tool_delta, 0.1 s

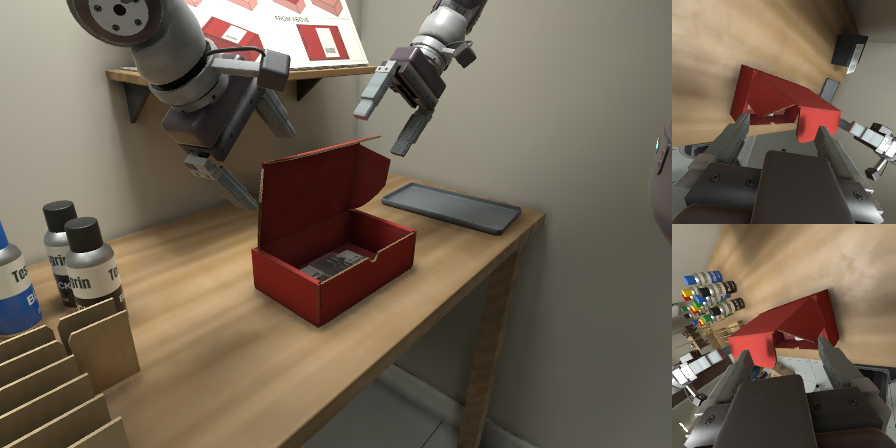R 76 135 656, -51 77 -39, 64 64 42, 93. L -84 139 476, 36 75 55, 37 -66 65, 93. Base. Camera 347, 1 41 91, 100 -2 0

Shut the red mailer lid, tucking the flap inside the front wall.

R500501502501499499500 L500499502500500500500 B500500500
